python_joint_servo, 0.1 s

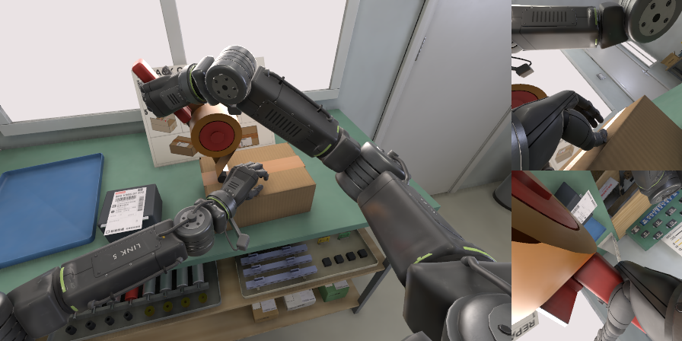R joints 69 33 -47 99 64 -53 -93, 643 -60 1131, 98 16 -13, -20 91 -38, 17, tips -15 -5 98, 18 24 66, 4 25 66, -7 23 66, -16 27 67. L joints 64 10 -88 93 -27 -23 92, 495 -228 942, 40 -68 -61, -31 53 -79, 11, tips 13 -29 103, 18 -52 105, 3 -53 105, -11 -53 102, -23 -55 92. Torso joints 668. Base. Head -26 41. Camera 124 -36 1346, 68 -32 -66, -43 -90 0
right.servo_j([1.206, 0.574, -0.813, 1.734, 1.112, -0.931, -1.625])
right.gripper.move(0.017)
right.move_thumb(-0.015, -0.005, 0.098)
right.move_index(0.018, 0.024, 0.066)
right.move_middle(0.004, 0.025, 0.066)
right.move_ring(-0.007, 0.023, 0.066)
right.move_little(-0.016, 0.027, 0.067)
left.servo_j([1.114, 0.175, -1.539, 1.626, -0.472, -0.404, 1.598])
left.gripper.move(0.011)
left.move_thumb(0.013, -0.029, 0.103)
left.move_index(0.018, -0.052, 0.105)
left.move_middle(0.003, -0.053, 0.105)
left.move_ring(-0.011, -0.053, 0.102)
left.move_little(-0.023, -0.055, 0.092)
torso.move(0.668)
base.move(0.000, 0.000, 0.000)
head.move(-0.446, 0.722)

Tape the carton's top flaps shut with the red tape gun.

right.servo_j([1.202, 0.505, -0.840, 1.693, 1.045, -0.898, -1.597])
right.gripper.move(0.002)
right.move_thumb(-0.014, -0.001, 0.100)
right.move_index(0.018, 0.025, 0.065)
right.move_middle(0.004, 0.026, 0.062)
right.move_ring(-0.007, 0.022, 0.059)
right.move_little(-0.013, 0.024, 0.059)
left.servo_j([1.090, 0.171, -1.528, 1.600, -0.499, -0.384, 1.604])
left.gripper.move(0.043)
left.move_thumb(0.009, 0.002, 0.104)
left.move_middle(0.003, -0.054, 0.105)
torso.move(0.667)
